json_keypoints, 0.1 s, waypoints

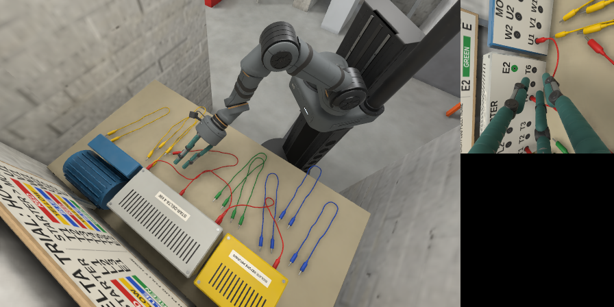R 667 164 111, 79 29 -54, 4 -90 -43, 30. Base. Camera 585 518 831, -13 -43 -90, -97 25 3
{"arm": {"points": [572.4, 128.6, 176.4, 665.9, 186.4, 122.1, 668.0, 141.5, 100.8]}, "base": [0.0, 0.0, 0.000]}

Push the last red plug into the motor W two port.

{"arm": {"points": [574.8, 105.0, 163.3, 676.7, 142.1, 106.0, 669.2, 97.5, 85.5]}, "base": [-0.1, 0.0, 0.000]}
